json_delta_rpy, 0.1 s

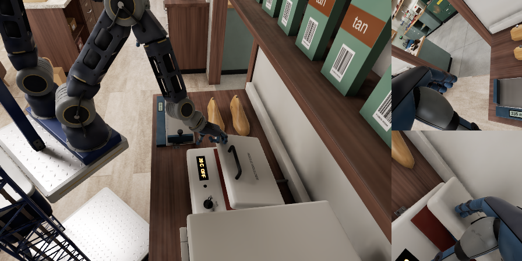R 487 -494 1077, 3 -3 -100, 70 -71 4, 81, tips 13 -11 103, 20 87 105, 5 90 105, -8 34 56. L 602 -59 1311, 0 0 -100, -100 0 0, 81, tips 13 10 103, 18 -89 104, 3 -89 105, -11 -90 102. Camera -29 -821 1747, 56 43 -71, 62 -78 1

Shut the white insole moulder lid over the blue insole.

{"right": {"position": {"x": -3.1, "y": 2.9, "z": -8.8}, "index": {"index_x": -0.1, "index_y": 1.4, "index_z": 0.0}}}
